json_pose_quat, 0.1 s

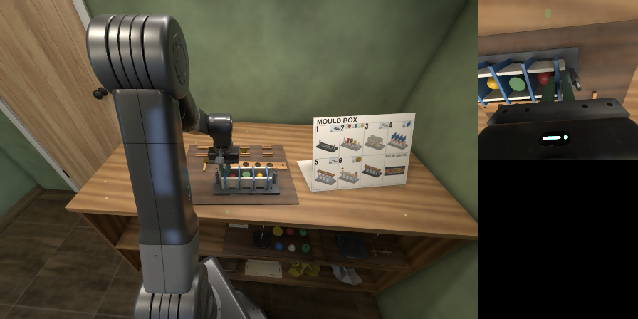R 375 -307 931, -1 0 -100, 56 83 -1, 13. Base. Head -34 42. Camera -100 -49 1489, 61 -42 -67, -57 -82 0
{"arm": {"position": [0.375, -0.307, 0.931], "rotation": [0.004, -0.293, -0.956, 0.002], "gripper": 0.013}, "base": [0.000, 0.000, 0.000], "head": [-0.601, 0.731]}

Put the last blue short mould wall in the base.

{"arm": {"rotation": [0.003, -0.293, -0.956, 0.002], "gripper": 0.017}}
